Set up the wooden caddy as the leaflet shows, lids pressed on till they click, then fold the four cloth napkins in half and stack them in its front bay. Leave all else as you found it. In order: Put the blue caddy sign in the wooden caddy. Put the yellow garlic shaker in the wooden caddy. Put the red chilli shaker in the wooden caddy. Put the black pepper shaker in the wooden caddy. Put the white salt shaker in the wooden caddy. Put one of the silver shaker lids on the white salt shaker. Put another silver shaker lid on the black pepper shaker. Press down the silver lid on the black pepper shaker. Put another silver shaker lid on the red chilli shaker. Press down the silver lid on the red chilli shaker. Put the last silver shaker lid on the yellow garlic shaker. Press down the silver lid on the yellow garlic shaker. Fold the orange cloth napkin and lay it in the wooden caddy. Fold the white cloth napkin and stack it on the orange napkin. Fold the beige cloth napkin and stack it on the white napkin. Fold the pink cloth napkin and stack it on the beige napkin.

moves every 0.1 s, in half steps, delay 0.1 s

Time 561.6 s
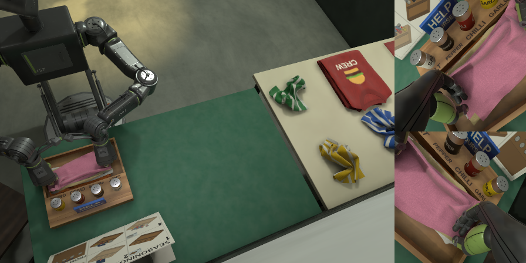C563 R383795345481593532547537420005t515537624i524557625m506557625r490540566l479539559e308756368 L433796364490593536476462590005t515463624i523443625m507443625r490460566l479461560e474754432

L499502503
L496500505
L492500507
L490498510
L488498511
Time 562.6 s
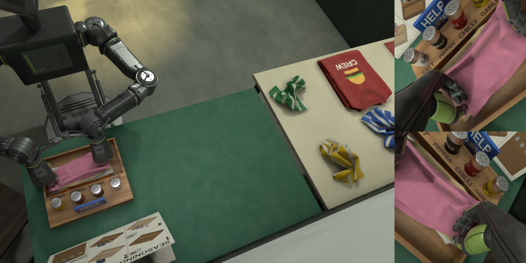C563 R383795345481593532547537420005t515537624i524557625m506557625r490540566l479539559e308756368 L428796368490593536476463590005t515463624i523443625m507443625r490460566l479461560e474755432

R500486504 L499486503e498488496
R498476505 L504476503e503484501
R498468508i499500500 L506468506
R494464510 L509464509
R492462511 L513462511
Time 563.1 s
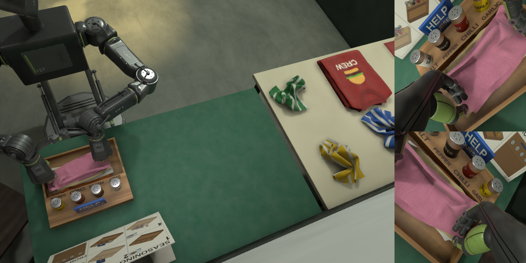C563 R383788347481593531547537420005t515537624i523557625m506557625r490540566l479539559e308753368 L429790368490593536476463590005t515463624i523443625m507443625r490460566l479461560e475750432

R492468511 L516468512
R491474509 L514476513
R494484506 L508486510
L502494504
R501498502
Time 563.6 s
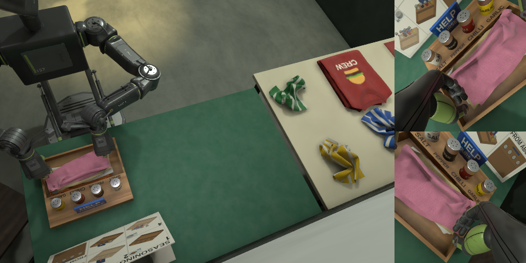C563 R381783348481593531547537420005t515537624i523557625m506557625r490540566l479539559e306751368 L432785370490593536476463590005t515463624i523443625m507443625r490460566l479461560e477748434

hold
hold
hold
R496490505499500498500t500488500i500512500m500513500 L501490506497500499500t500513500i500488500m500487500
R492482507496502497500t500476500i500524500m500523500 L502482512495500498500t500525500i500476500m500477500
R488476511493502495500t500470500i500530500m500526500 L503474519492498498500t500530500i500476501m499474500
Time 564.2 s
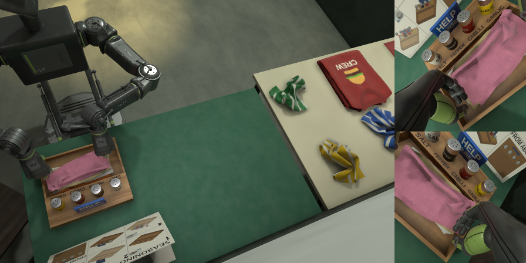C563 R380782349482593531547536419028t515526625i523569625m506569625r490540566l479539559e305750368 L432784371491594534476465590029t515475624i523431625m507431625r490460566l479461560e477748435

R483472514490502494500m500520500 L504470523491498496500i500480500m500480500
R479468516490504494500m500511500 L506468527489498497500i500489500m500489500
R479468516490504494500m500505500 L507468528489498497500
R478470519491504496500e473486506 L506470531489498497500
R477474520493504495500e470488508 L506474531489498497500
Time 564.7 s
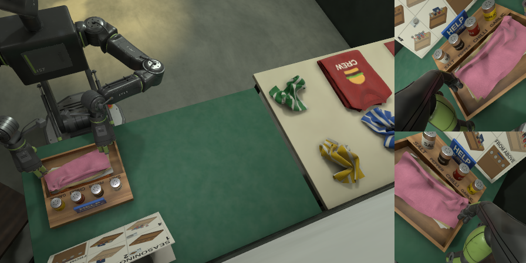C563 R376775352488597523547526415070t515504624i523589625m506589625r490540566l479539559e298748369 L434776377493596525473474593070t515496624i523411626m507411625r490460566l479461560e482745441

R478476522493502495500e468490508 L507478533491496496500
R476476522493502495500 L508478535492496498500
R474478523494504497500 L506478536492498498500
R474480523492504498500 L507480537492498498500
R473480526492502498500 L508480539492496498500
